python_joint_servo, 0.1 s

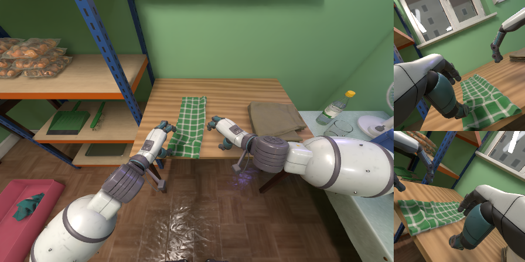R joints 80 63 -83 138 0 -48 72, 575 -85 887, 39 23 -89, 77 45 45, 70, tips 21 13 153, 30 103 154, 6 103 155. L joints 17 38 -22 141 -10 -45 48, 557 115 886, 58 -26 -77, -77 11 -62, 70, tips 21 -13 153, 30 -103 155, 6 -104 154. Torso joints 437. Base. Head 0 52. Camera 212 0 1385, 62 0 -78, 0 -100 0
right.servo_j([1.400, 1.106, -1.457, 2.415, -0.004, -0.833, 1.263])
right.gripper.move(0.070)
right.move_thumb(0.021, 0.013, 0.153)
right.move_index(0.030, 0.103, 0.154)
right.move_middle(0.006, 0.103, 0.155)
left.servo_j([0.288, 0.655, -0.385, 2.468, -0.177, -0.784, 0.830])
left.gripper.move(0.070)
left.move_thumb(0.021, -0.013, 0.153)
left.move_index(0.030, -0.103, 0.155)
left.move_middle(0.006, -0.104, 0.154)
torso.move(0.437)
base.move(0.000, 0.000, 0.000)
head.move(0.001, 0.899)

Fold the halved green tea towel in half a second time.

right.servo_j([1.245, 1.116, -1.429, 2.447, -0.326, -0.838, 1.432])
right.move_middle(0.006, 0.104, 0.154)
left.servo_j([0.165, 0.651, -0.312, 2.439, -0.274, -0.547, 0.870])
